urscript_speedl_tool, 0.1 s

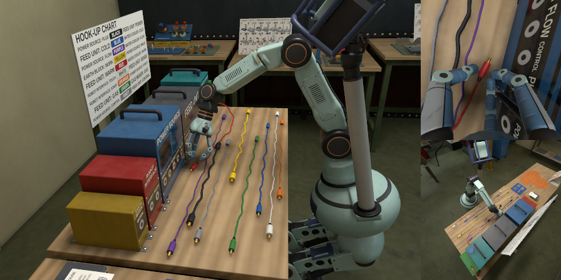R -98 665 1168, -33 87 -38, -90 -16 41, 19, tips 0 -34 146, 8 5 147, -8 5 146. Base. Camera 719, -2 46 89, 100 5 0

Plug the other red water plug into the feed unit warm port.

speedl(in_tool([-0.023, 0.014, 0.033, 0.02, 0.00, 0.06]), a=5)
rq_move(220)
set_thumb([0.000, 0.000, 0.000])
set_index([0.000, 0.000, 0.000])
set_middle([0.000, 0.000, 0.000])
set_base([0.000, 0.000, 0.00])
